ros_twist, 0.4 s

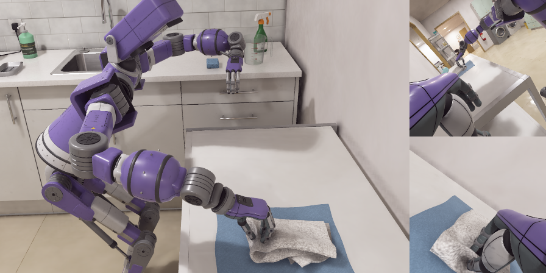R 500 -587 32, 23 5 -97, 97 6 23, 10, tips 15 31 126, 21 56 126, 4 55 127, -12 52 122. L 490 220 114, -4 -26 -97, 13 96 -26, 45, tips 15 -17 124, 21 -77 125, 4 -77 125, -12 -77 121. Camera 375 -1399 712, 0 89 -45, 100 -2 -3

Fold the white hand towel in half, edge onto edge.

right_twist: {linear: {x: 0.000, y: 0.000, z: 0.000}, angular: {x: 0.00, y: 0.00, z: 0.00}}
right_gripper: {position: 0.000}
right_thumb: {thumb_x: 0.003, thumb_y: 0.031, thumb_z: -0.006}
right_index: {index_x: -0.001, index_y: -0.010, index_z: -0.004}
right_middle: {middle_x: 0.000, middle_y: -0.010, middle_z: -0.002}
right_ring: {ring_x: 0.000, ring_y: -0.007, ring_z: 0.001}
left_twist: {linear: {x: 0.000, y: 0.000, z: 0.000}, angular: {x: 0.00, y: 0.00, z: 0.00}}
left_gripper: {position: 0.045}
left_thumb: {thumb_x: 0.000, thumb_y: 0.000, thumb_z: 0.000}
left_index: {index_x: 0.000, index_y: 0.000, index_z: 0.000}
left_middle: {middle_x: 0.000, middle_y: 0.000, middle_z: 0.000}
left_ring: {ring_x: 0.000, ring_y: 0.000, ring_z: 0.000}
